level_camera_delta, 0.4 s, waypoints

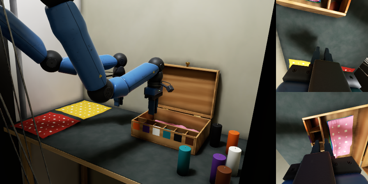R 88 393 1062, -1 100 1, 51 0 86, 18. L -86 392 1162, -1 100 1, -51 0 -86, 18. Base. Camera 527, 1 27 96, 100 -4 0

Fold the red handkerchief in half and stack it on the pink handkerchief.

R477498504500500500500 L476499504500484500500 B500501500
